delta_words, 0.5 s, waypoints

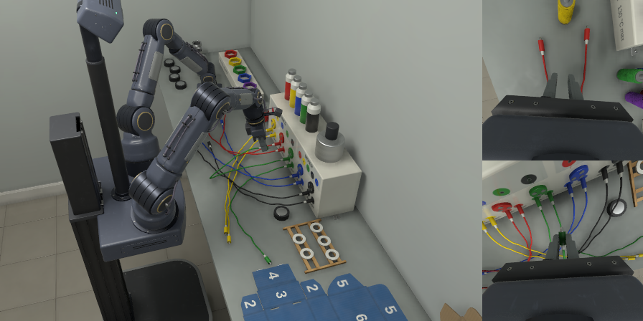R 87 1128 1412, 25 97 0, 1 -1 -100, 13. L -138 1225 1858, 1 93 37, 100 -1 -2, 21. Base. Camera 1301, 0 65 76, 100 0 0

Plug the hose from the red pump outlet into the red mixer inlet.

R right 44 down 10 away 94 ccw 15 close 12 L left 55 down 21 away 71 ccw 15 B500500500
